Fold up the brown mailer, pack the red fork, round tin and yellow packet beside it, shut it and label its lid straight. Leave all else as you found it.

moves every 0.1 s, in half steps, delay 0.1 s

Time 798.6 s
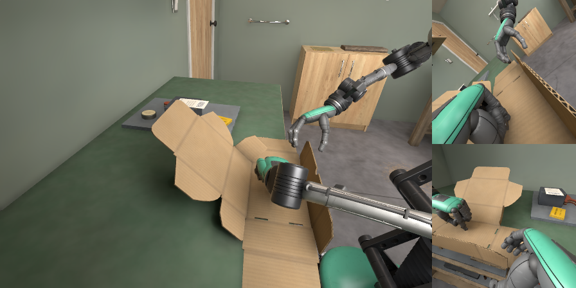C531 R572594413483581444402494521059t515510624i521584626m504584625r487585622l473587609e672546485 L538601374496593536482534408000t521456580i517450625m506457574r490460566l478461560e601550292

R478512496t500511500i500489500m500489500r500489500l500489500
R461518498499498498500t500512500i500488500m500488500r500488500l500488500
R450520504498498496500t500511500i500488500m500488500r500488500l500488500
R440514506t500510500i500494500m500490500r500493500l500495500
R435506505t500503500i500494500m500495500r500495500l500495500 Li495494501
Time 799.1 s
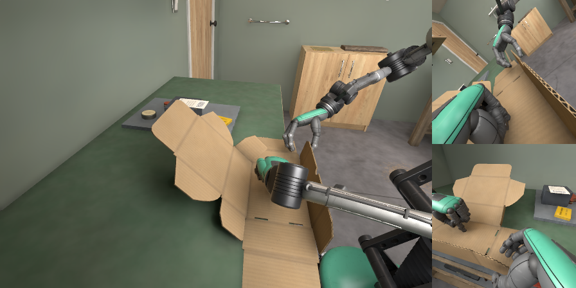C531 R566597412485581443402495519034t515522624i521571626m504571625r487571622l473573609e666549483 L538601374496593536482534408000t521456580i517450625m506457574r490460566l478461560e601550292

R435500496500498500500t500500499i500498500m500501500r500494500l500494500
R441498481t500504498i500497499m500501499
R451496467500498500500t501510497i499496498m500500499
R462496452498496496500t501507499i500498499 Li495494501
R475496443499490494500t501505500i500499500m500499500r500502500l500502500 Li495495501
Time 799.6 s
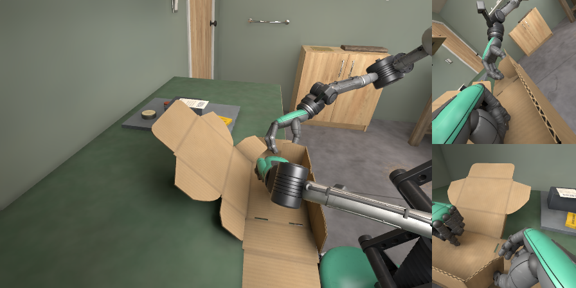C531 R551597409487581443402496518025t515526623i521564625m504567625r487563622l473565609e654554477 L538601374496593536482534408000t521456580i517451625m506457574r490460566l478461560e601550292

R490498438499482489500t501504500i500499500m500498500
R502502438500478487500i500498500 Li496496501
R511508443501474484500t501500500
R517510450499476485500m500499501
R516508462498482488500
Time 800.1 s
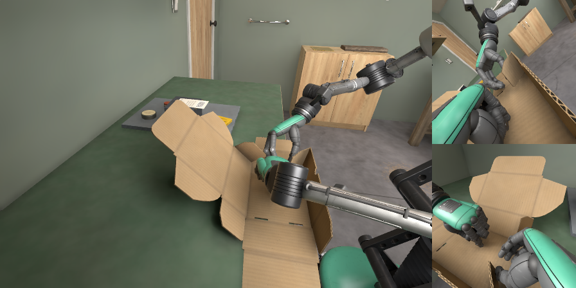C531 R550597393504581441400506501016t515532623i521562624m504565624r487565622l473567609e642557470 L538601374496593536482534408000t521456580i517451625m506457574r490460566l478461560e601550292

R511508478501488493500 Li496497500
R503504492501494497500t500501500m500499499
Rt500502500i500499500m500498499 Li495495501
Rt500503500 Li496498501
Rt501503500i500498500 Li497498500
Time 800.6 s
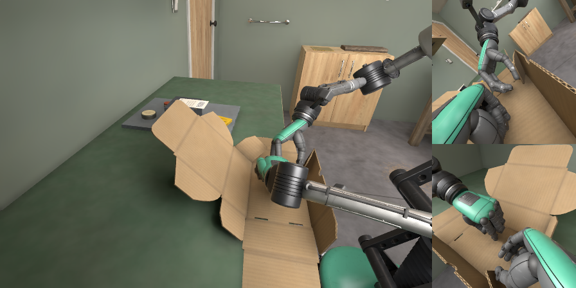C531 R553598387515580442401512492015t515532623i521561624m504563625r487565622l473567609e639557468 L538601374496593536482535408000t521456580i517450625m506457574r490460566l478461560e601550292

Rt500495502i500503501m500502501 L496502502500500500500i496497501
Ri500504501 Li497499500
Rt499493502
Rt500495501 L502502499i499501500
Li499501500
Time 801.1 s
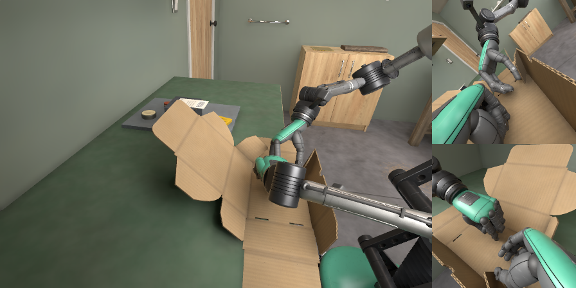C531 R553598388515580442401512492018t515530624i521563625m504564625r487565622l473567609e639557468 L537601374497593536482535408000t521456580i516448626m506457574r490460566l478461560e601550292

Rt500497500
Rt500498500 Li500503499
Rt500499500 Li500505498
R504500498
R505498497
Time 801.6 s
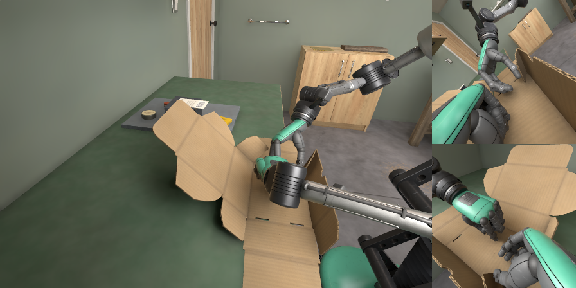C531 R553598388515580442401512492022t515527625i521564625m504564625r487565622l473567609e639557468 L538601374496593536482535408000t521456580i517451625m506457574r490460566l478461560e601550292

R506498499t500501500
hold
hold
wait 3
R502500499
R502498499t500501500 Li499499500
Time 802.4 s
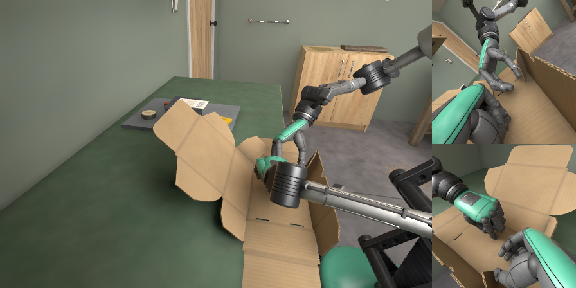C531 R554597387515580442401512492020t515529625i521564625m504564625r487565622l473567609e639557468 L538601374496593536482535408000t521456580i517454624m506457574r490460566l478461560e601550292

hold
hold
hold
R501500502498502501500t500499500
R496496513498510505500 Li499498501
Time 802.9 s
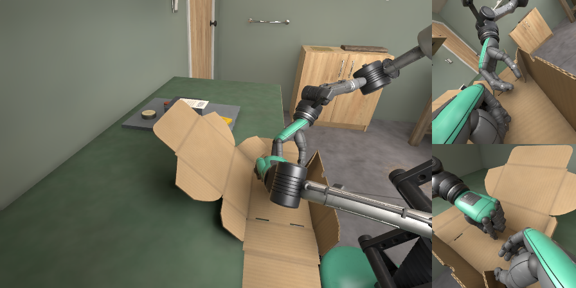C531 R554597387515580442401512492019t515530624i521564625m504564625r487565622l473567609e640557469 L538601374496593536482535408000t521456580i517454624m506457574r490460566l478461560e601550292

R491492530499520512500
R487488552500530518500
R488488567501534520500
R493492578503530514500
R501498580507520510500
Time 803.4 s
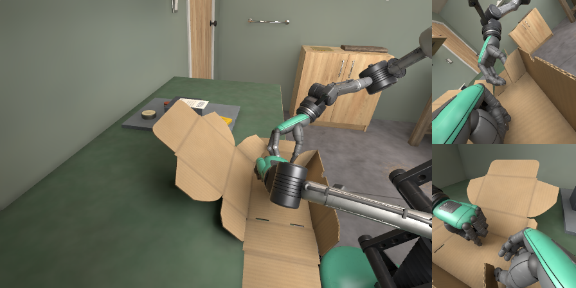C531 R551595397494581441401500511020t515529624i521564625m504564625r487565622l473567609e648557472 L538601374496593536482535408000t521456580i517453624m506457574r490460566l478461560e601550292

R505506565519510506500 Li499498500
R503514544531506504500
R500520522540504504500
R499524507544504502500 L500498500i499497501
R498526501534502500500 L499484498
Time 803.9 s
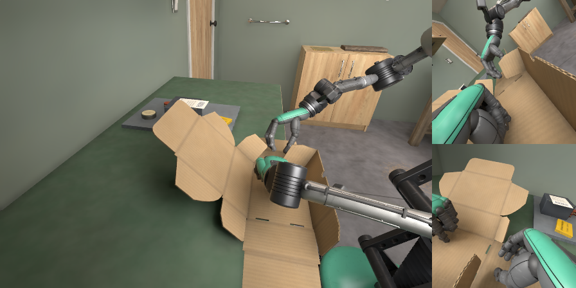C531 R551597413483590460403491521020t515529624i521564625m504564625r487565622l473567609e654556475 L538601374496593536482535408000t521456580i517453624m506457574r490460566l478461560e601550292

R497526499521502501500 L499466494500496500500i499497501
R498522501 L499442485501488497500i500499500
R502520499 L500426473500478496500i500501500
R502520499502500499500 L497418461500464491500
L496416454501454488500i500501500e529464417
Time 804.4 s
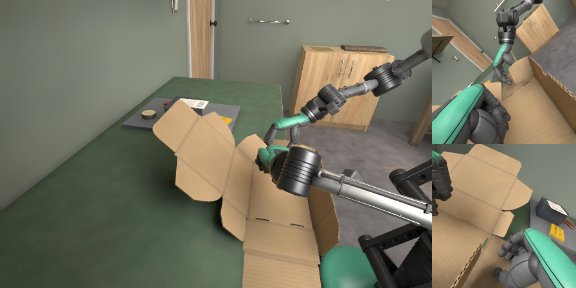C531 R551602414481595476403486520019t515530624i521564625m504564625r487565622l473567609e652559472 L538590371495594535491534407000t521456580i517451625m506457574r490460566l478461560e603548284

Re498500501 L491418457503448489500e531456421
L488420464504444491500
L481424476507444492500
Rt499498501 L474428489508444494500
Rt499497501 L469432496509444495500
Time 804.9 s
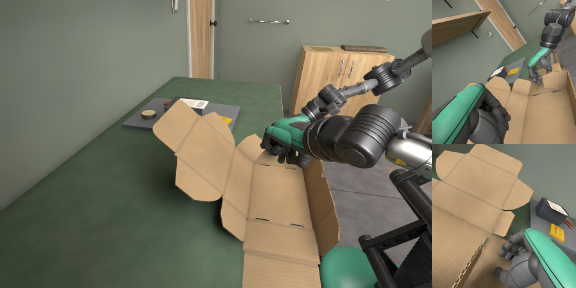C531 R551602414482596477403486520018t515531624i521564625m504564625r487565622l473567609e652558472 L536570361487593533532535412000t521456580i517452625m506457574r490460566l478461560e610537266

L468434499509444495500
L468436499507444496500
Rt499496501 L469436501508446498500
L473448500506454499500
Rt499496502 L479462499506466499500
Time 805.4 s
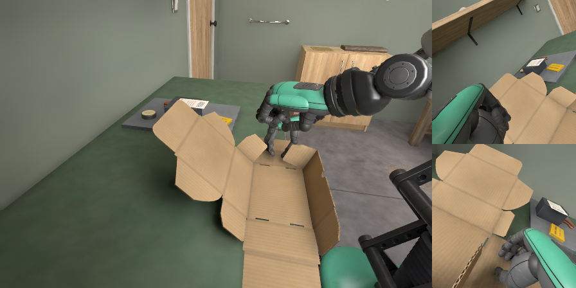C531 R551602414482596477403486520019t515531624i521564625m504564625r487565622l473567609e652558472 L528550359473592530574539446000t521456580i517452625m506457574r490460566l478461560e609534265

L486480498503482501500
Rt499495502 L493494499500494500500
Rt499495501
hold
hold
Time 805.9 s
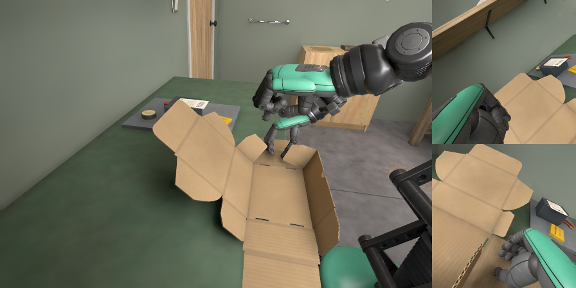C531 R551601414482596477403486520019t515530625i521564625m504564625r487565622l473567609e651558472 L525545359469591527582541459000t521456580i517452625m506457574r490460566l478461560e607535268

Rt499495501
L494504501
Rt499494501 L493506499
hold
L496502500
hold
Rt499494501
Lt500500501i500498501
Lt499499510i499487503m500500507r500501503
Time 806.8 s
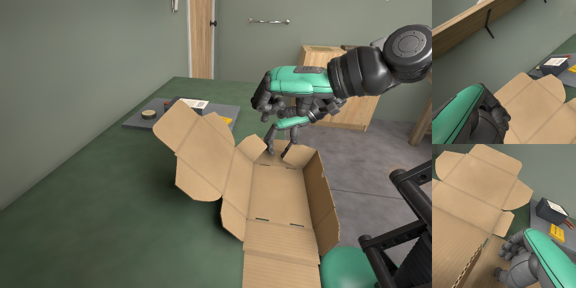C531 R551602414482596477403486520019t515530624i521564625m504564625r487565622l473567609e651558472 L524545359469591527582540459000t521456580i517452625m506457574r490460566l478461560e606535268

Lt497513534i500473505m499490530r500503518l501502510
Rt499494501 Lt495539542i502452501m498462546r498481546l499494534
Lt495551530i503454497m498441539r497448551l495464547
Lt497541509i502471495m499449518r498434532l493436530
Lt499522498i503488497l497447508
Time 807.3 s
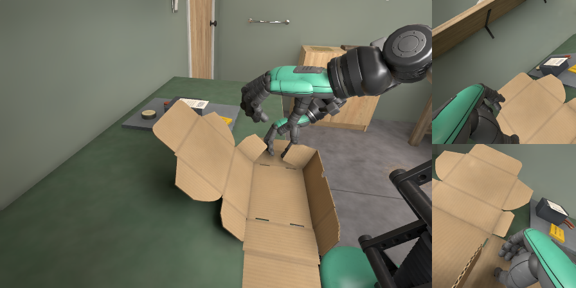C531 R551602414482596477403486520020t515530624i521564625m504564625r487565622l473567609e651558472 L524545359469591527582541459078t516498626i519401626m504410625r487427621l476441605e606535268

Li502496499l499472495
Rt499493502 Lt500504499m500497500r500494498l500489495
hold
L489502506500498500500t500495501i500504501m500505500r500503499l500503501
L470504516499494498500t500488501i500509501m500511500r500509500l500508504
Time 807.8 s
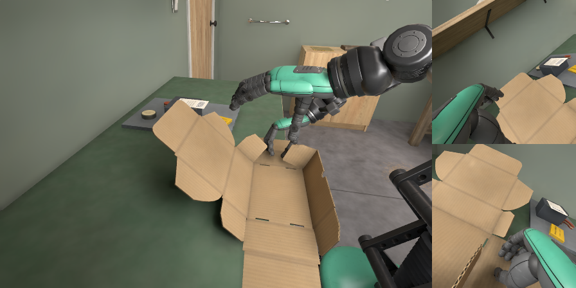C531 R551602414482596477403486520019t515530624i521564625m504564625r487565622l473567609e651558472 L524545359469591527582541459096t515512623i521395624m504394625r487394621l472396603e606535268

L448506530498490496500t500492501i500512501m500511500r500512500
L424508540498488496500t500495500i500505500m500505500r500506500l500504502
L409510550495484496500t500496500i500504500m500505500r500505500l500503501
L400510555495482496500t500495500i500501500m500501500l500502501
L396510556495482496500t500499500r500501500
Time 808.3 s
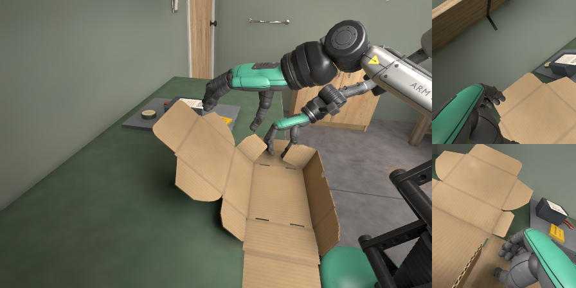C531 R551602414481596477403486520020t515530624i521564625m504564625r487565622l473567609e651558472 L510547367469592523586537466080t515501624i521406626m504406625r488406621l472405607e596537283

Rt498493501 L395512555496482497500t500498500i500501500m500501500r500501500
L402516554496482497500t500494500i500503500m500503500
L411526549497484499500t500499500i500499500m500500499
L427540541497488499500t500502500i500500499m500501500
L448556530i500500499
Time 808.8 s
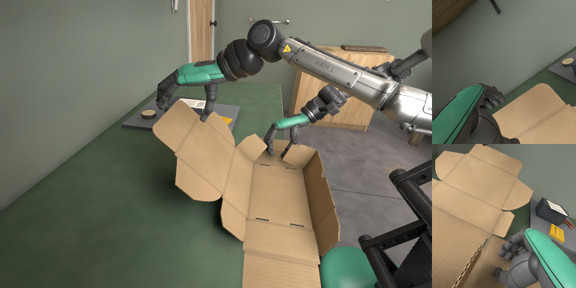C531 R551602414482596477403486520020t515529624i521564625m504564625r487565622l473567609e651558472 L483552382471594515592532479073t515496625i521408626m504408625r488408621l472406608e585529313

L469562518i500501500
L484556508499498503500
L499536503
L513508500e500514475
Rt498493502 L528484497500500500500
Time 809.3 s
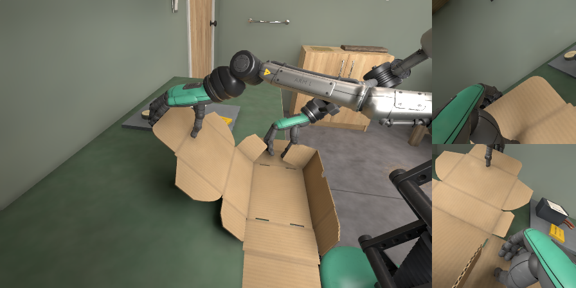C531 R551602414482596477403486520020t515529624i521564625m504564625r487565622l473567609e651558472 L479563385470594513593532481075t515498625i521408625m504409625r488408621l472406608e585528326

L545468495499502498500
L556462495498502496500
L563460496497504495500
Rt499492501 L569462498496506493500
L572464499495508491500
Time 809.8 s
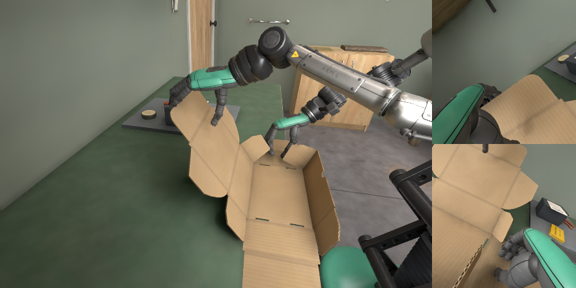C531 R551601414482596477403486520020t515530625i521564625m504564625r487565622l473567609e651558472 L490554383470595512593532479076t515498624i521407625m504409625r488408621l471403606e586532312

L573470498494510489500
L573474498494512489500i501503501l502504501e505496461
L575480497494514488500i501504501
L575480492493516486500l502502501
L574484491493516486500i500500499l501501501
